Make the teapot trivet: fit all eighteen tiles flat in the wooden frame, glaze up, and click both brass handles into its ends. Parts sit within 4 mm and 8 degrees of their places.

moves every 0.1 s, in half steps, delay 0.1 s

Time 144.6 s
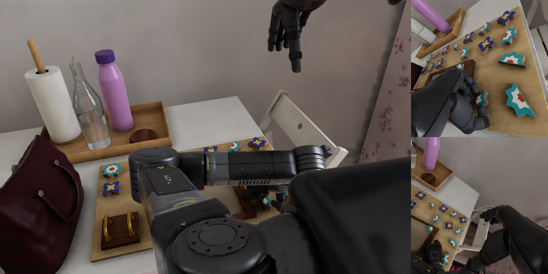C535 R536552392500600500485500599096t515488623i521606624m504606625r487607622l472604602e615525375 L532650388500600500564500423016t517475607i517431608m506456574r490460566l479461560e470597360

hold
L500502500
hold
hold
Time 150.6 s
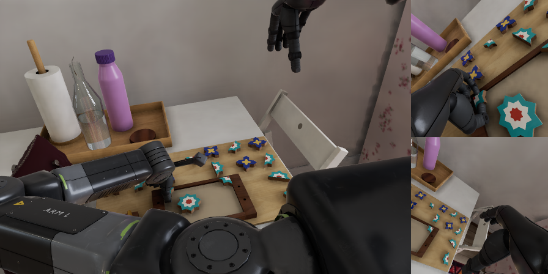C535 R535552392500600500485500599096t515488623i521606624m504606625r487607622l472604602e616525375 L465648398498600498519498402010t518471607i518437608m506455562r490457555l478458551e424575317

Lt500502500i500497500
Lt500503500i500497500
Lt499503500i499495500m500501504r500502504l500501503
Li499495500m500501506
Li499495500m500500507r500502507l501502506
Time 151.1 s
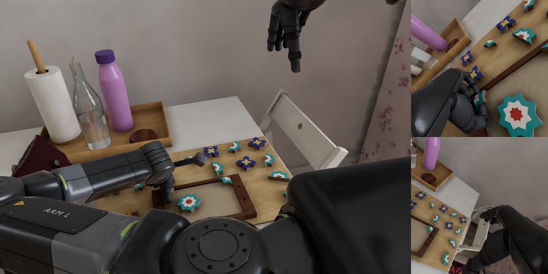C535 R535552392500600500485500599096t515488623i521606624m504606625r487607622l472604602e616525375 L465648398498600498519498402015t518474607i518433608m506456563r490457556l478458551e424575317

Li499497500m500500506r500500504l501501503
L502494498m500500505r500500504l500500503
L502482498m500500504l500500502
L498476504500498500500i500501500m500500502r500500502
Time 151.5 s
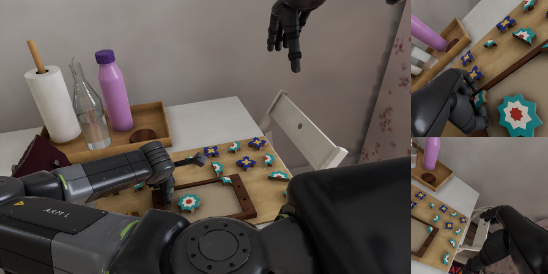C535 R535552392500600500485500599096t515488623i521606624m504606625r487607622l472604602e616525375 L465647398498600498519498402018t517475607i517429608m506456573r490459563l478460557e423574316

L490478514500494500500i500502500r500500502
L476486532500490500500l501500501
L458492552502488500500r500501501e508490522
L446498568502486498500
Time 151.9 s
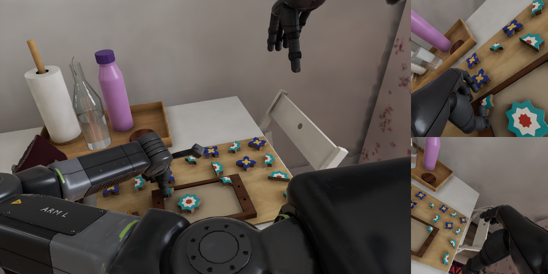C535 R535552392500600500485500599096t515488623i521606624m504606625r487607622l472604602e616525375 L463644401498600497523498403017t517475607i517430608m506456574r490459565l478460558e424573317

L440500574502486500500l500501501
L436500578502486500500
L436500578502486500500
L440504574502486500500
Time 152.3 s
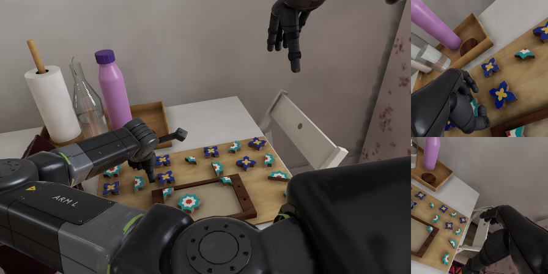C535 R535552392500600500485500599096t515488623i521606624m504606625r487607622l472604602e616525375 L451643416499600498532498405017t517475607i517431608m506456574r490460566l478461560e427573324

L448510564504486500500e526504546
L460516548504486500500
L474516532502488502500
L486514518502492502500
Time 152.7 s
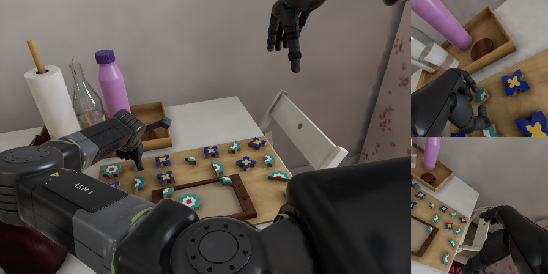C535 R535552392500600500485500599096t515488623i521606624m504606625r487607622l472604602e616525375 L439646430501600499542499409017t517475607i517431608m506456574r490460566l478461560e433575334

hold
hold
L502500498500500500500
hold
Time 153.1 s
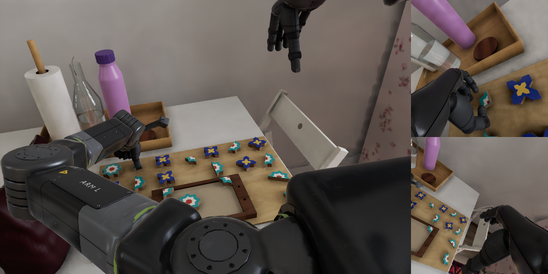C535 R535552392500600500485500599096t515488623i521606624m504606625r487607622l472604602e616525375 L437647432500600500544500410017t517475607i517431608m506456574r490460566l478461560e433575335

hold
L504510498
L504520496
L502524496
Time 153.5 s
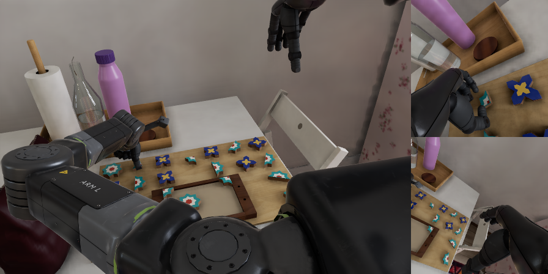C535 R535552392500600500485500599096t515488623i521606624m504606625r487607622l472604602e616525375 L438648432500600500544500410017t517475607i517431608m506456574r490460566l478461560e434576336

L500518498
L502510500
hold
hold
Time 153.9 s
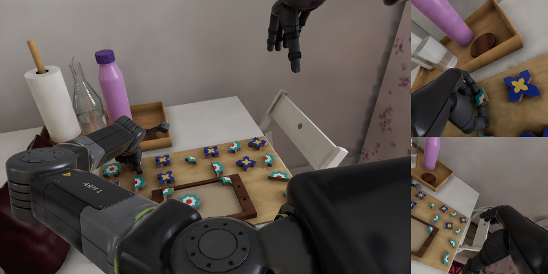C535 R535552392500600500485500599096t515488623i521606624m504606625r487607622l472604602e616525375 L438651432500600500544500410017t517475607i517431608m506456574r490460566l478461560e434578336

hold
Lt501495500i501505500
hold
Lt500496500i500505500
Li500505500
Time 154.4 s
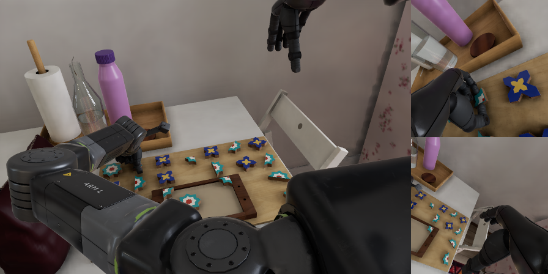C535 R535552392500600500485500599096t515488623i521606624m504606625r487607622l472604602e616525375 L438651432500600500544500410011t518471607i518435608m506456574r490460566l478461560e434578336

Li500502500
Lt500501499i500501499
Lt501498498i501503498m500500497r500500497l501500498
Lt501497498i501504498
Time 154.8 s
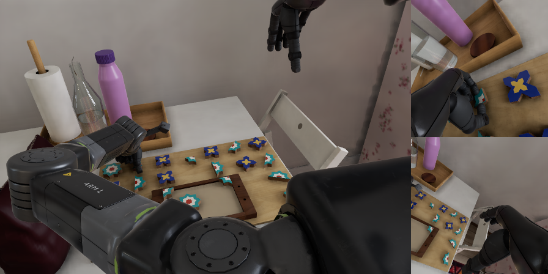C535 R535552392500600500485500599096t515488623i521606624m504606625r487607622l472604602e616525375 L438651432500600500544500410010t517471606i518437607m506456573r490460565l479461559e434578336

L502496498t501495498i501506498m500500497r500500497l501499497
L502486498m500500497r500500497
L502476498500502500500m500500497l501500498
L504466496500506500500t500495498m500500497r500500497l500500498
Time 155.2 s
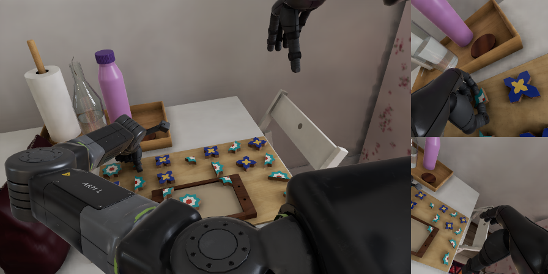C535 R535552392500600500485500599096t515488623i521606624m504606625r487607622l472604602e616525375 L438649432500600500544500410008t518470606i518437608m506456569r490460562l479460556e434577336

L508460488500516500500m500500497l500500498
L512460478500528500500t499496498m500500497r500499497l500500498
L518470466500538500500
L526482458500540500500m500500497r500499498l500499498e474484454
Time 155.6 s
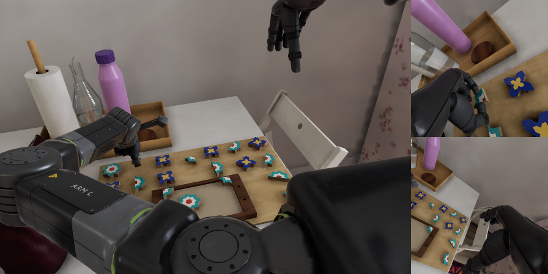C535 R535552392500600500485500599096t515488623i521606624m504606625r487607622l472604602e616525375 L439642429500600500532500405008t518470606i518437608m506456565r490460559l479460554e431574332

L530494450500540500500e476488456
L530498450500540500500e478492456
L530500448500542500500i501506497m500499499r500499499l500499499e480496456
L530502450500540500500
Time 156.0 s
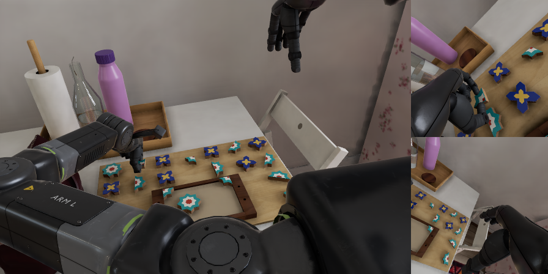C535 R535552392500600500485500599096t515488623i521606624m504606625r487607622l472604602e616525375 L445641418499600500500500400008t518470606i518437608m506456563r490459557l478459552e425572321

L530502450500540498500
L530502448500540498500r500499499
L530500448500540500500
L530500448500540500500
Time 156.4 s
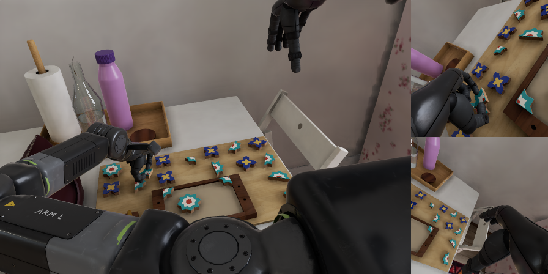C535 R535552392500600500485500599096t515488623i521606624m504606625r487607622l472604602e616525375 L451641408500600501473500404009t518470606i518437608m506455562r490458556l478459551e422572313

L532500448498540500500
L530500450498540500500
L530500450500540500500
L530502450500540500500
